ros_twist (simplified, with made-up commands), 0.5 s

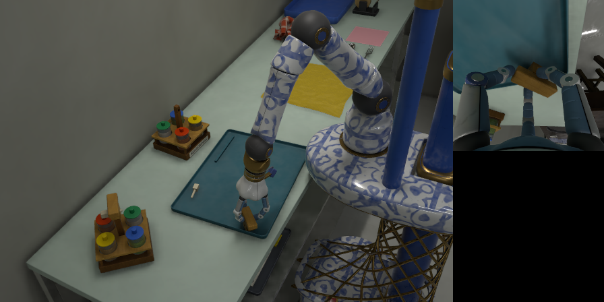R 296 354 870, 12 12 -99, -72 69 -1, 39, tips 0 -34 147, 21 12 147, -21 11 147. Base. Camera -196 1207 1927, 42 -65 -63, -87 -49 -7

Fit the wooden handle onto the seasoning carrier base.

twist: {linear: {x: -0.001, y: -0.001, z: 0.019}, angular: {x: 0.00, y: 0.00, z: 0.00}}
gripper: {position: 0.024}
thumb: {thumb_x: 0.000, thumb_y: 0.002, thumb_z: 0.002}
index: {index_x: -0.007, index_y: -0.002, index_z: -0.002}
middle: {middle_x: 0.009, middle_y: -0.001, middle_z: -0.001}
cmd_vel: {linear: {x: 0.000, y: 0.000}, angular: {z: 0.000}}
